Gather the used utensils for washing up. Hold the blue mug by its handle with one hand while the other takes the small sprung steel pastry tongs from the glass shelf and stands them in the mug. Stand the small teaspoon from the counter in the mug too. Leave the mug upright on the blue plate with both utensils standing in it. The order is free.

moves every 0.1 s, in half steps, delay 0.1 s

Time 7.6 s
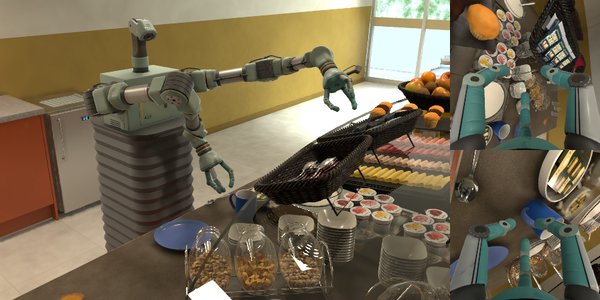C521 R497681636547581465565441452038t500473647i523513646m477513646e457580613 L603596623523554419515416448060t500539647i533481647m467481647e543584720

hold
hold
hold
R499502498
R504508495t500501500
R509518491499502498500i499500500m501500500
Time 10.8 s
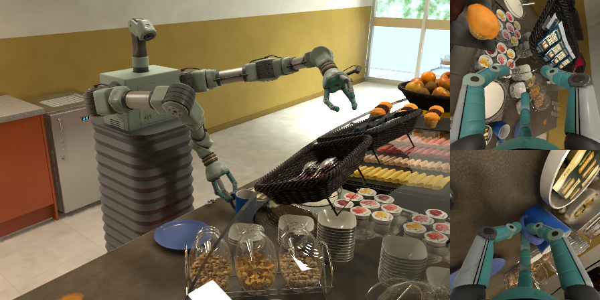C521 R503690632547581464564441451006t500486645i507506646m493506646e458589611 L603596623523554419515416448060t500539647i533481647m467481647e543584720

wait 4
R496494501
R496492501
hold
hold
hold
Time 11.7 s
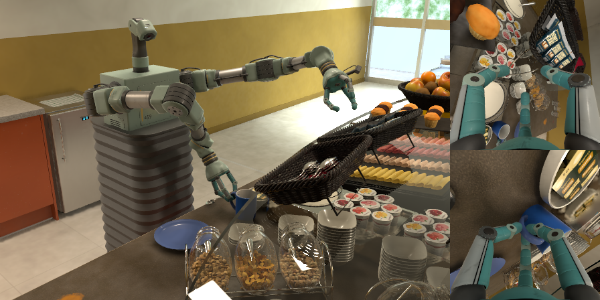C521 R503690632547581464564441451005t500486645i507506646m493506646e458588611 L603596623523554419515416448060t500539647i533481647m467481647e543584720

hold
R497488500 L495498496t500498499i497502499m503502499
R497480500i476483479m524482479 L496502491t500494499i492505498m508505498
R496464498500498500500 L499506481t500498499i497502499m503502499
R491452494500494500500 L502510472500502500500t500494499i493504498m507504498
R485444486501484502500 L504514468t500501501i503498501m497498501
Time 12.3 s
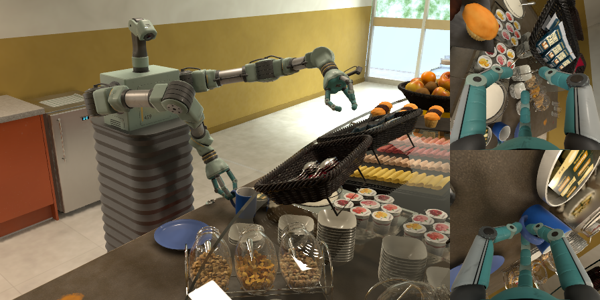C521 R503686632547581465565442452005t500486645i507506646m493506646e457584611 L604597620523554419515416448050t500535646i528484645m472484645e542584717

R480446475501472502500 L503516463499504498500
R474458467502462503500e441462432 L504518465
R470470462502454503500e427488412 L502516469
R467482457501450502500e411512394 L501516474
R464490454501448502500e398530386 L498514480
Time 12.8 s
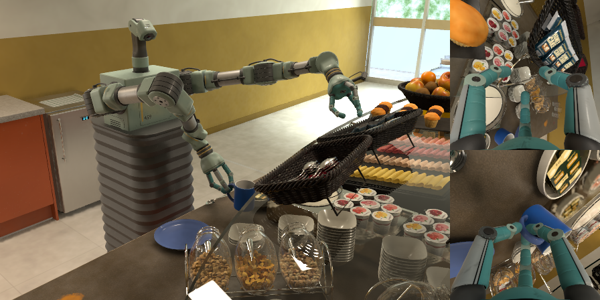C521 R498678626551583478577444468005t500486645i507506646m493506646e445578597 L606601613522554419514416448055t500535647i531483646m469483646e539585704

R463494453500448500500e389540388 L495510486
R463496453500448497500e383544397 L493508493
R463496453499448496500e383544409 L492504499
R463496453500450493500e381540421
R464496454500452493500e390532436
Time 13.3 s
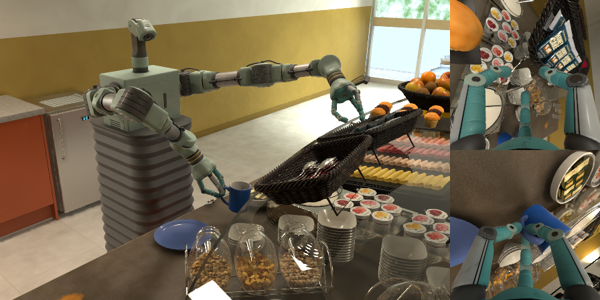C521 R492678617556583498583444497005t500486645i507506646m493506646e423585577 L607603611522554419514416448055t500535647i531483646m469483646e536585697

R467496455499456491500e403522451
R472496461500466493500e424512466
R477496472501476494500i477482479e449506480
R485496483e470506489
R493496493500494497500
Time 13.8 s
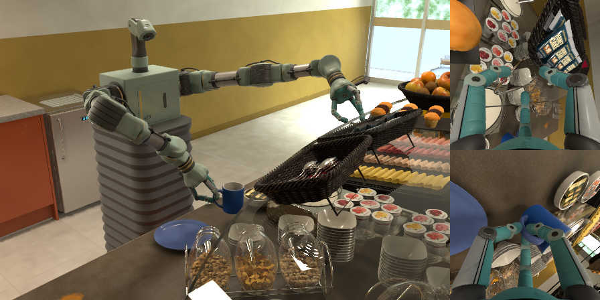C521 R487678610558581511579441516005t500486645i507505646m493506646e408588570 L607603610522554419514416448055t500535647i531483646m469483646e536585697

hold
hold
hold
hold
hold
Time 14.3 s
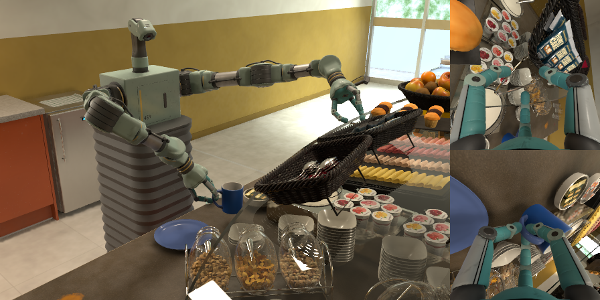C521 R487678609558581512579441516005t500486645i507505646m493506646e407588570 L607603610522554419514416448055t500535647i531483646m469483646e536585697

R498496504
R498498504
Rt500521488m523482479
R498498504
hold
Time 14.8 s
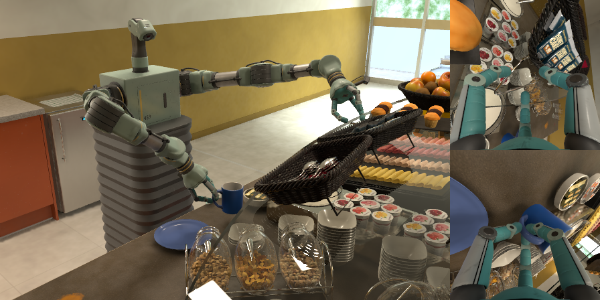C521 R487679610558581512579441516005t500486645i507505646m493506646e407588570 L607603610522554419514416448055t500535647i531483646m469483646e536585697

hold
hold
hold
L489500505
L489502505
L486506505
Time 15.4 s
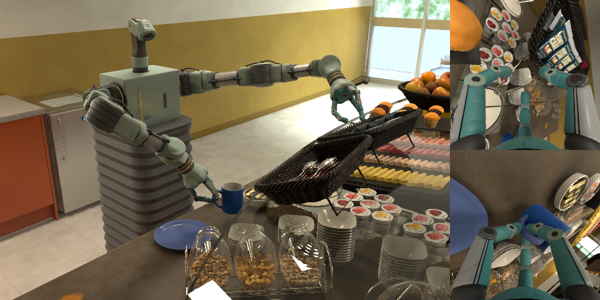C521 R487679610558581512579441516005t500486645i507505646m493506646e407589570 L607603610522554419514416448055t500535647i531483646m469483646e536585697

L486508505
L486512505503500500500
L486512505
L486512505
L488510504
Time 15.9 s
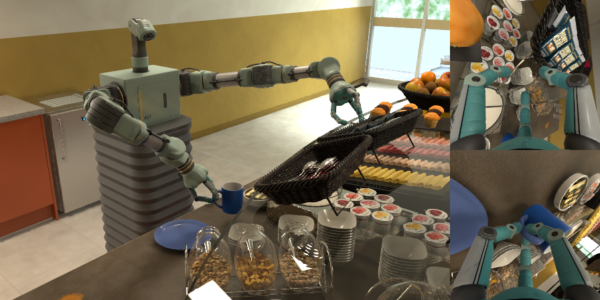C521 R487679610558581512579441516005t500486645i507505646m493506646e407589570 L607606610522555419514416447055t500535647i531483646m469483646e537586699

L489508505
Ri477482480m522481480 L489506505
L489506505
L491508504
L491510504
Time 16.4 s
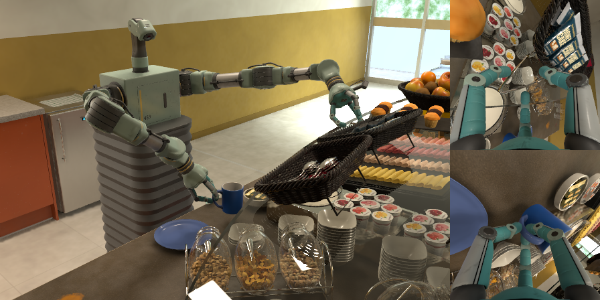C521 R487679610558581512579441516005t500486645i507505646m493505646e407589570 L606608610522555419514416447055t500535647i531483646m469483646e538588701

L491512504500498500500
L492498503500500500500i500498500
Lm499497501
L494494502i500495501m499495501
hold
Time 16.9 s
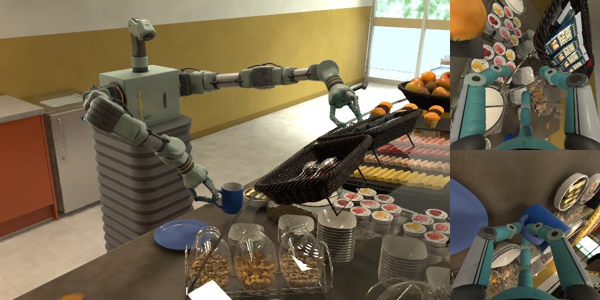C521 R487679610558581512579441516005t500486645i507505646m493505646e407589570 L606608611522555419514416447054t500535647i531483646m469483647e538588701

hold
Lm499497500
L491500504500498500500i500498500m500497500
L485502503503498500500
L480502502507498503500t500499500i498500500m501500500
L475502503510498503500t500495499i493503499m505503499
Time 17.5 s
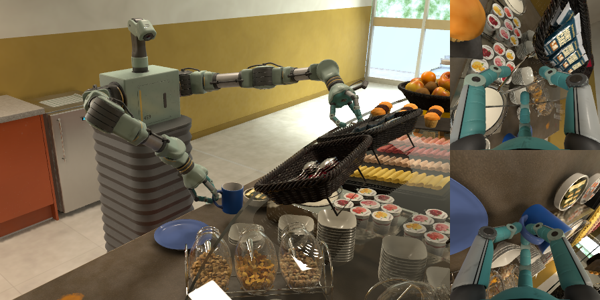C521 R487679610558581512579441516005t500486645i507505646m493505646e407589570 L606608610522555420514417447055t500535647i531482647m470482646e539588703

L474502502512500503500t500490497i487507496m511507497
L473502500512500503500t500483495i479511492m519511493
L474498499512500503500t500483495i480511492m519511492
L478496501t500506502i507495503m493495503
Lt500512504i513491505m488491505
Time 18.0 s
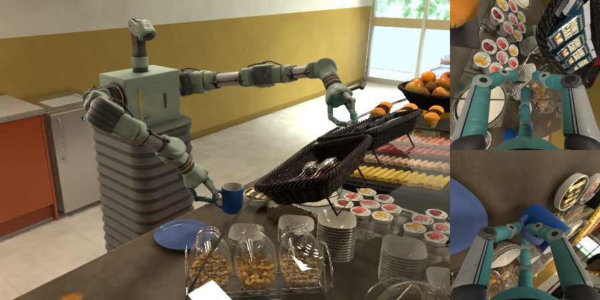C521 R487679610558581512579441516005t500486645i507505646m493505646e407589570 L602609610521562424517422440019t500517642i516493642m483493642e538586701

Li515489505m486489505
Rt500522487 Lt500502502i504497502m495496502
Lm499498501
L494502505
Li498499500
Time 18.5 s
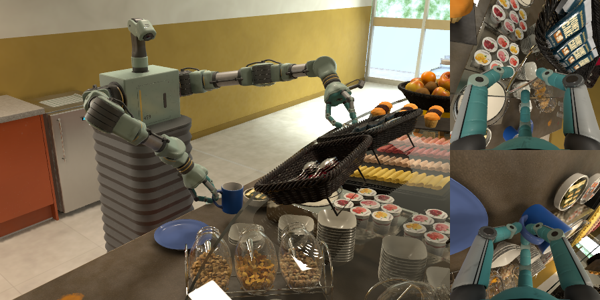C521 R487679610558581512579441516005t500486645i507505646m493505646e407589570 L602608610521563425517422439045t500529647i527485647m472485647e538585701

Li498499500m502499501
Lm502499501
Li498499500m502498500
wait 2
L494500502t500501500i500498500
L494500499500498500500t500503500i502497500m498496500
L495498496
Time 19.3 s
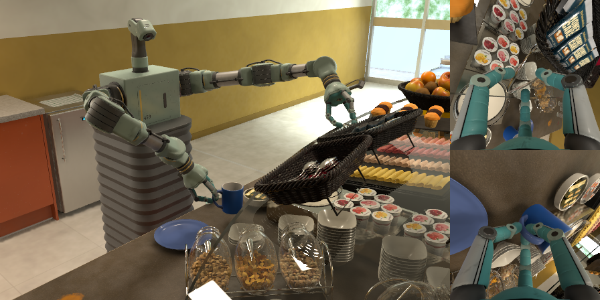C521 R487679610558581512579441516005t500486645i507505646m493505646e407589570 L602608610521563425517422439042t500529647i525486647m474486647e538585701

L495498494499496498500i503496500m497496500
L495498494i504497500m497496500
L495500494
L494502499500498500500i503498500
L494504502t500495499i498501500m502501500
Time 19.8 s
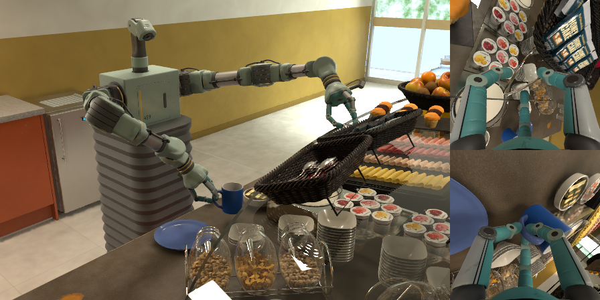C521 R487679610558581512579441516005t500486645i507505646m493505646e407589570 L602608608523563425518422440048t500532647i528483646m473483646e536585699

Lt500494500i497502501m502502501
L492506506t500494500m503502501
Lt500495500i496502500m503502500
L491506509t500494500i495502500m504502500
L493506507t500494500i495502500m505502500
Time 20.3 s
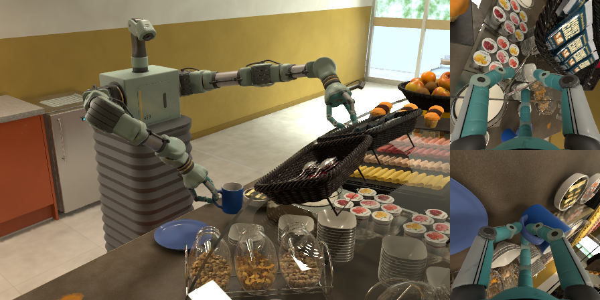C521 R487679610558581512579441516005t500486645i507505646m493505646e407589570 L602609608523563426518422440036t500523647i524488646m476487646e537585700

L493506507t500495500i495501500
L492506506t500495500i500498500m500498500
L492506506t500495500
L493508507t500495500
L493508507t500495500
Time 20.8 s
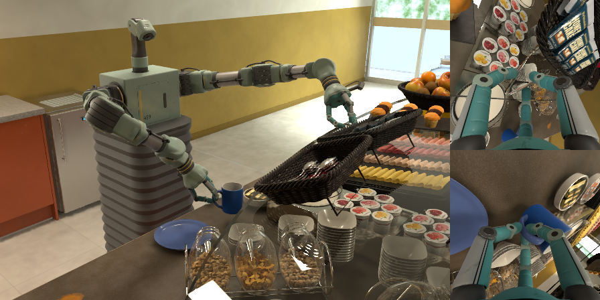C521 R487679610558581512579441516005t500486645i507505646m493505646e407589570 L602609609523563426518422440027t500516647i523490646m478490646e538586701

L493510507t500495500
Lt500495500
Lt500494500
Lt500494500
Lt500499499i498496500m501496501
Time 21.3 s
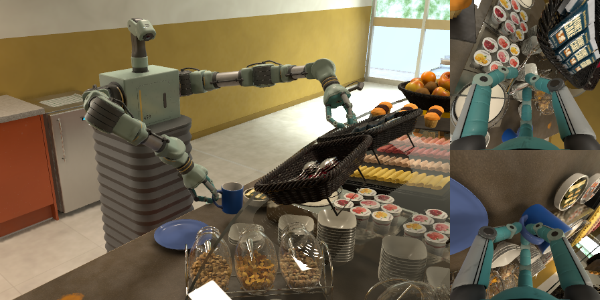C521 R487679610558581512579441516005t500486645i507505646m493505646e407589570 L601610609523562425518422440021t500507647i523492646m478492645e538587703

Ri478482481 Lt500495496i491500497m508500498
Lt500489492i482505492m517505493
Lt500482488i474510486m526510486
Li476509487
Lt500491494i480508489m520507489
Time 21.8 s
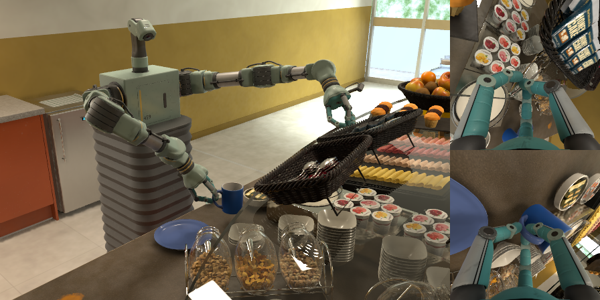C521 R487679610558581512579441516005t500486645i507505646m493505646e407589570 L602611610523563426518422440006t500495639i514496642m486496642e538587703

Lt500492495
hold
L494496505i481507489
L491494509
L490490517
L487484529
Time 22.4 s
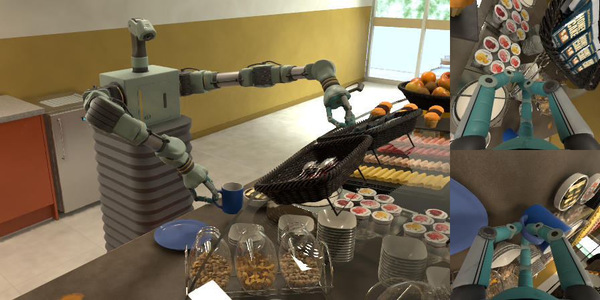C521 R487679610558581512579441516005t500486645i507505646m493505646e407589570 L601611610523563426518422440006t500495640i513496642m486496643e539587704

L482476547
L475470568
L469466587
L464464600
L457468600500500503500
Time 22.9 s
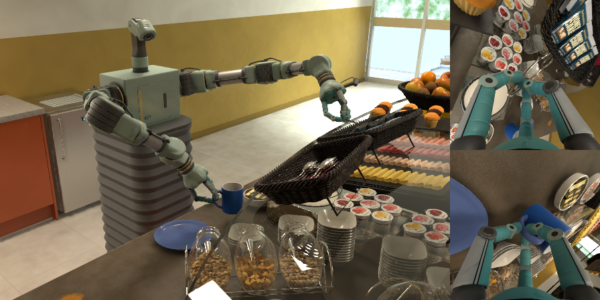C521 R487679610558581512579441516005t500486645i507505646m493505646e407589570 L598606621523563426518422440006t500495640i513496642m486496642e543585723

L447476590502500506500
L428494564508496519500
L406514531516492535500
Rt500523486i478483481m521481481 L386534499525488551500
L373546478532482565500
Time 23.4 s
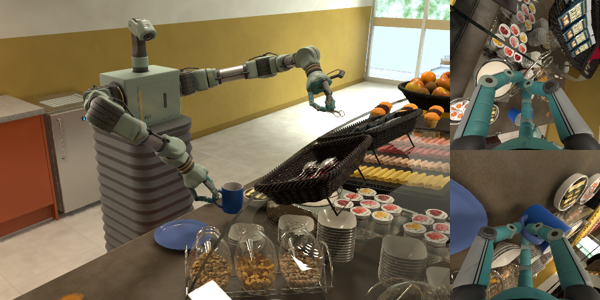C521 R487679610558581512579441516005t500486645i507505646m493505646e407589570 L586605635518568429529427437006t500495640i513496642m486496642e544583737

L365554467539478571500
L364556465543474573500
L364558465548472569500
L364558465551470567500
L364558465557468562500
